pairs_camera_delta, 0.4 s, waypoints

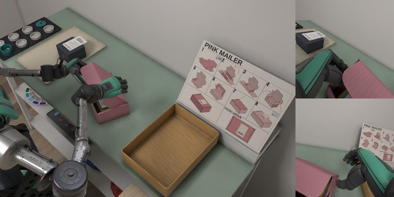R -146 -40 1270, 1 19 98, 85 -52 10, 61, tips 15 9 124, 21 85 125, 4 84 125, -12 85 122, -28 87 109. L -274 -131 1474, 81 33 48, 9 74 -66, 0, tips 15 -35 125, 22 -50 125, 4 -50 125, -13 -53 121, -27 -48 110. Base. Camera 1947, 0 -66 -75

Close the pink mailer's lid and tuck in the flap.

R: position x=-58 y=-78 z=+49 rotation rx=-7.0 ry=+1.6 rz=-27.0 grip=+1 thumb thumb_x=+0 thumb_y=+0 thumb_z=+0 index index_x=+0 index_y=+0 index_z=+0 middle middle_x=+0 middle_y=+0 middle_z=+0 ring ring_x=+0 ring_y=+0 ring_z=+0 little little_x=+0 little_y=-1 little_z=+1 | L: position x=+0 y=+1 z=+1 rotation rx=+0.4 ry=-0.1 rz=+0.0 thumb thumb_x=-3 thumb_y=-10 thumb_z=-3 index index_x=-1 index_y=+4 index_z=-1 middle middle_x=+0 middle_y=+0 middle_z=+0 ring ring_x=+0 ring_y=+0 ring_z=+0 | base forward=+0 left=+0 turn_left=+0.0
